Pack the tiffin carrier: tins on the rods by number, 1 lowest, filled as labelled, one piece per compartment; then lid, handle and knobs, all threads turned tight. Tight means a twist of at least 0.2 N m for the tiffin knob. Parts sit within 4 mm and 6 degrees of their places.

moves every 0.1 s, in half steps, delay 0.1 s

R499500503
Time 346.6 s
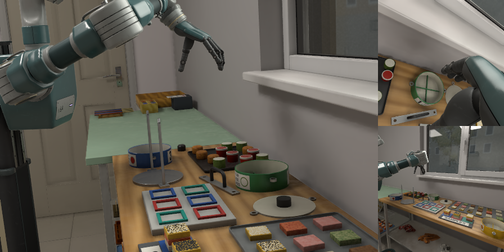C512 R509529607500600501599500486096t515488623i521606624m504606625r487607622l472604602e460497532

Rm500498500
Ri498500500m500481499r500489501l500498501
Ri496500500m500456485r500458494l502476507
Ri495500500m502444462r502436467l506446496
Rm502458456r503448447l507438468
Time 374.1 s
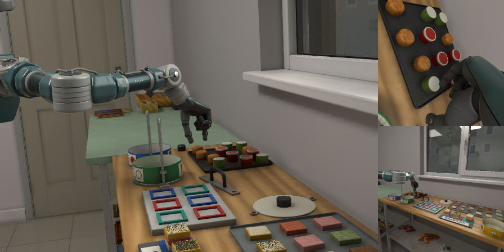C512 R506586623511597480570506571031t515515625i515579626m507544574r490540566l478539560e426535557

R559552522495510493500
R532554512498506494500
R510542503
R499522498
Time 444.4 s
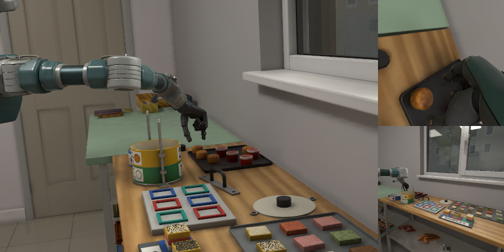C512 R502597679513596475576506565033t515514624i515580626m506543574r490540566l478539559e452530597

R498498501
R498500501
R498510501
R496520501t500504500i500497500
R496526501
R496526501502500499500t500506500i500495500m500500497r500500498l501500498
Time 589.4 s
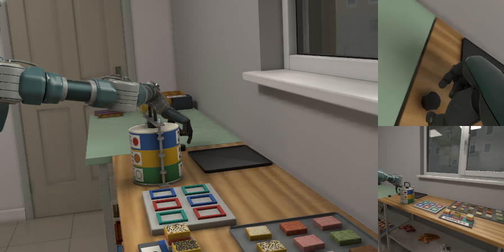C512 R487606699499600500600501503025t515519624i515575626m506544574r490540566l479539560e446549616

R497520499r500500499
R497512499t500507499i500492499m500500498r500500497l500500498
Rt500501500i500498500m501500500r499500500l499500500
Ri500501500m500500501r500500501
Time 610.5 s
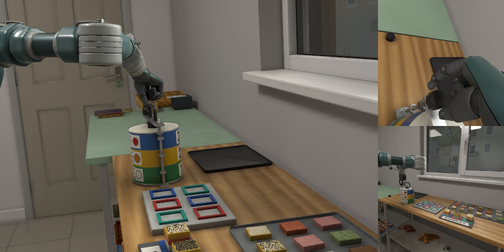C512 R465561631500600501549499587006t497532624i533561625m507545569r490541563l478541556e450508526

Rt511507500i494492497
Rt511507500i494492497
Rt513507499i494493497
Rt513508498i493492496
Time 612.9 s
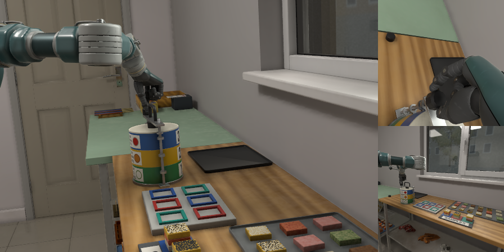C512 R465560631500600501549499587008t502530625i529561626m507545569r490541563l478541556e450508526

Rt513510497i493492496
Rt512511496i493490496
Rt511513496
Ri496489497
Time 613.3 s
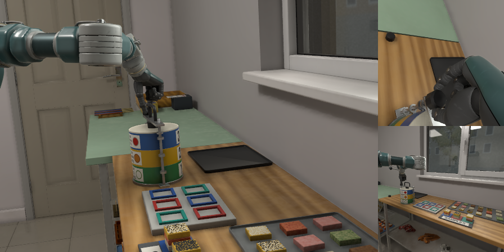C512 R465561631500600501549499587014t511526625i519565625m507545569r490541563l478541556e450508526

Rt502499500i497502500
Rt501496500i499505500
Rt499495500i500505500
Rt495497500i505503500
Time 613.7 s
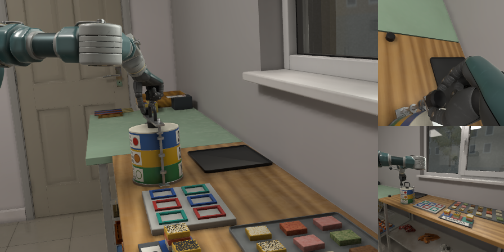C512 R465561631500600501549499587017t515525625i515568625m507545569r490541563l478541556e450508526

Rt488501500i511499500
Rt484506500i516494500
Rt485509500i514492500
Rt494510500i506491500
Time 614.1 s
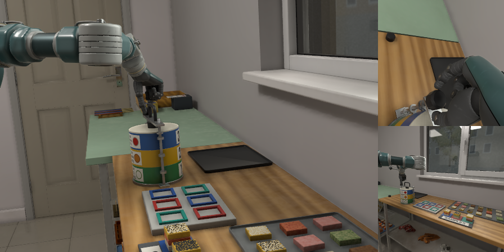C512 R465560631500600501549499587019t504523625i526569625m507545569r490541563l478541556e450508526

Rt504512499i498489498
Rt510513499i493487497
Rt512508499i494491497
Rt511507500i494493498
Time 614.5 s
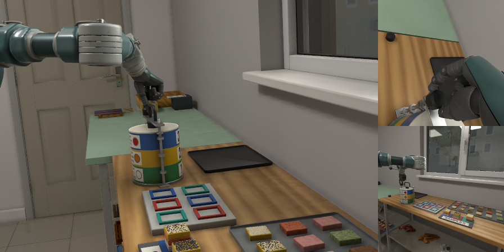C512 R465561631500600501549499587003t499534624i531559625m507545569r490541563l478541556e450508526

Rt511507499i494493497
Rt511508499i493493497
Rt512509498i493493497
Rt513509497i493493496
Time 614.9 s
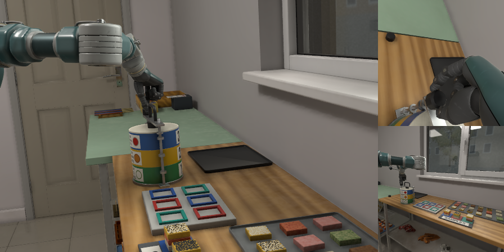C512 R465561631500600501549499587008t502530625i527561625m507545569r490541563l478541556e450508526

Rt512510496i493492496
Rt511512496i494491496
R496498499t509512496i495490497
Rt503499500i496502501
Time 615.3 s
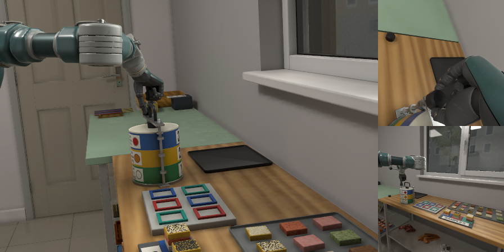C512 R465561631500600501549499587013t511527624i519565625m507545569r490541563l478541556e450508526

Rt502497500i498504501
Rt501495500i500506500
Rt498496500i503504500
Rt491499500i509501500
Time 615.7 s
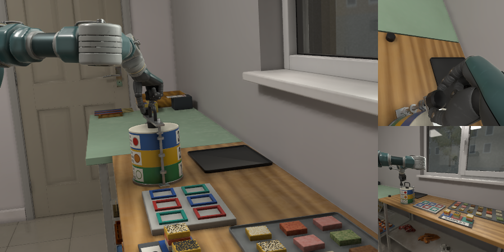C512 R464561631500600501549499587020t515523624i515570625m507545569r490541563l478541556e450508526

Rt485504500i515496500
Rt484509500i515492500
Rt490510500i509491500
Rt500511500i501490499
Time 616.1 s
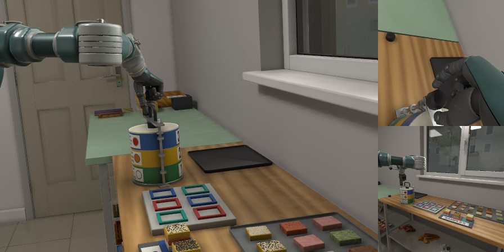C512 R465561631500600501549499587016t500525625i530568626m507545569r490541563l478541556e450508526

Rt508513499i494488497
Rt510512499i492488496
Rt511507499i494492497
Rt511507499
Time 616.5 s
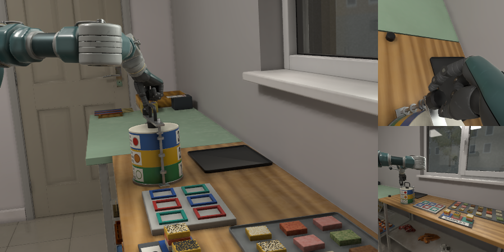C512 R465561631500600501549499587004t499534625i530559625m507545569r490541563l478541556e450508526

Rt512507499i494493497
Rt512508498i493493496
Rt512509498i492493497
Rt513510497i493492497
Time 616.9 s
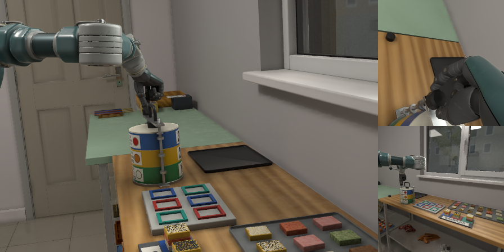C512 R465561631500600501549499587009t503530625i526562625m507545569r490541563l478541556e450508526

Rt512511497i494491497
Rt511512496i495490496
Rt509513496i496489497
Rt503498499i497503500
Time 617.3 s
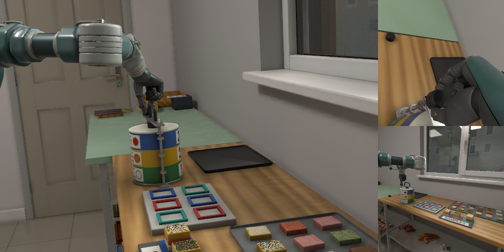C512 R465561631500600501549499587014t512527625i518566625m507545569r490541563l478541556e450508526

Rt501495499i499505500
Rt499496500i501505500
Rt494498500i507502500
Rt487502500i513498500
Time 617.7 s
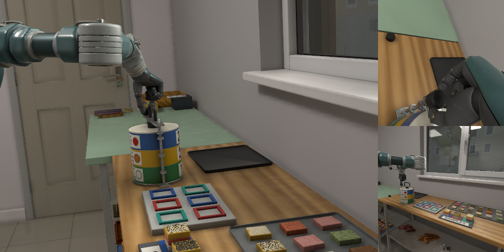C512 R464561631500600501549499587020t514523624i515570625m507545569r490541563l478541556e450508526

Rt484507500i516493500
Rt487509500i512491500
Rt496510500i504491499
Rt505512500i496489498
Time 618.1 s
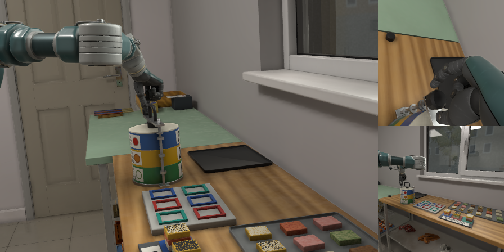C512 R465561631500600501549499587013t498527624i532565625m507545569r490541563l478541556e450508526

Rt510513499i492488497
Rt511508500
Rt511507499i494492497
Rt511507499i494492497
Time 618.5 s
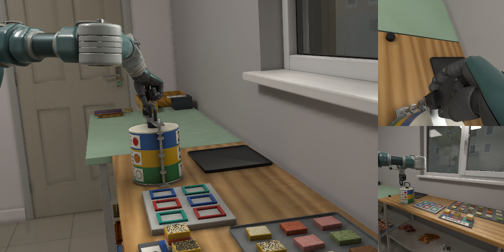C512 R465561631500600501549499587005t499533625i530560625m507545569r490541563l478541556e450508526

Rt512508498i494492496
Rt512509498i493492497
Rt513510497i493492496
Rt513510497i492491497
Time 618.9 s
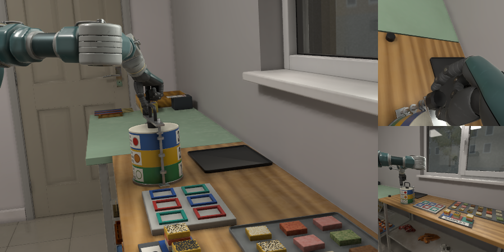C512 R465561631500600501549499587011t504529625i525564625m507545569r490541563l478541556e450508526

Rt513512497
Ri496488497
Rt504500500i497501500
Rt501497499i498504499
